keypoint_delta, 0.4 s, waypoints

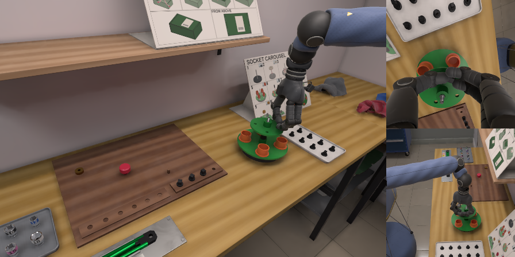R 343 451 723, -1 100 -7, 19 -7 -98, 0, tips 0 -15 160, 15 0 157, -15 15 163. Base. Camera 574, 3 55 83, 100 -6 0

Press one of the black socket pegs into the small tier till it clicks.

R500492501497502521505499477t500491499i500520503m500507498 B500500500
